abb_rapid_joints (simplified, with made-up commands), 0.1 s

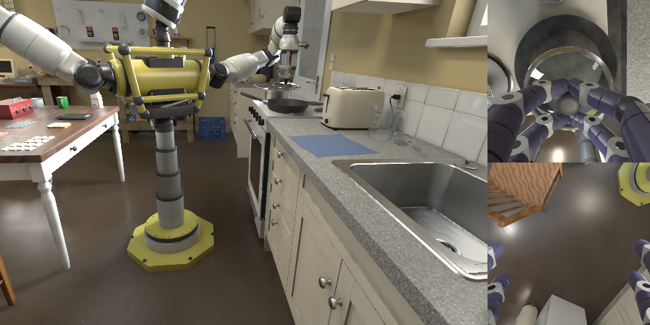R joints 21 132 -10 91 -50 103 84, 385 -813 1225, 0 0 -100, 0 100 0, 202, tips 29 -117 235, 29 116 235, -29 116 235, -29 -116 235. L joints 44 106 -6 121 -57 115 -8, 328 651 1112, 0 -1 -100, 77 -64 1, 0, tips 30 9 234, 29 -11 234, -29 -10 234, -29 9 234. Torso joints 491. Camera 1513 -586 1246, -73 57 -38, 61 79 3
T_ROB_R: MoveAbsJ [21.4,131.7,-9.8,91.2,-49.9,102.7,84.3], v10, fine, tool0;
T_ROB_R: g_MoveTo 201.7;
T_ROB_R: Set_thumb [29.5,-116.6,234.7];
T_ROB_R: Set_index [29.5,116.4,234.7];
T_ROB_R: Set_middle [-29.5,116.4,234.7];
T_ROB_R: Set_ring [-29.5,-116.4,234.7];
T_ROB_L: MoveAbsJ [44.3,105.8,-6.1,121.5,-57.1,114.6,-7.6], v10, fine, tool0;
T_ROB_L: g_MoveTo 0.0;
T_ROB_L: Set_thumb [29.8,8.5,234.3];
T_ROB_L: Set_index [29.5,-10.7,234.5];
T_ROB_L: Set_middle [-29.5,-10.0,234.3];
T_ROB_L: Set_ring [-29.5,9.3,234.3];
Set_torso [491.4];

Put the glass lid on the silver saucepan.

T_ROB_R: MoveAbsJ [21.2,131.8,-9.7,91.1,-50.0,102.8,84.2], v10, fine, tool0;
T_ROB_L: MoveAbsJ [50.1,111.2,-13.8,122.1,-56.1,112.4,-12.2], v400, fine, tool0;
T_ROB_L: g_MoveTo 0.4;
T_ROB_L: Set_thumb [29.7,-9.3,225.4];
T_ROB_L: Set_index [29.5,16.2,221.5];
T_ROB_L: Set_middle [-29.5,15.9,221.3];
T_ROB_L: Set_ring [-29.5,-16.4,221.4];
